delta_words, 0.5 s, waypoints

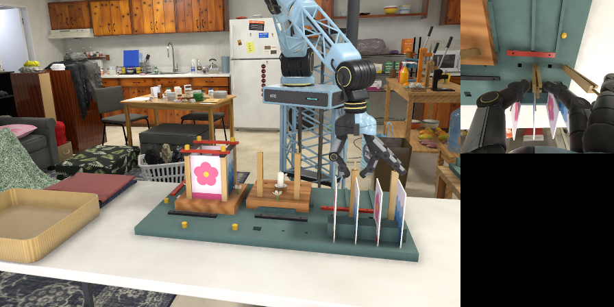R 356 371 1076, 5 100 -1, 97 -5 -24, 25, tips 0 -26 175, 30 123 158, 0 23 177, -30 122 159. Base. Camera 542, -1 27 96, 100 3 0

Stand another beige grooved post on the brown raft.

R right 1 down 2 tipaway 0 close 2t500503501i500501499m500498501r500503497 B500500500
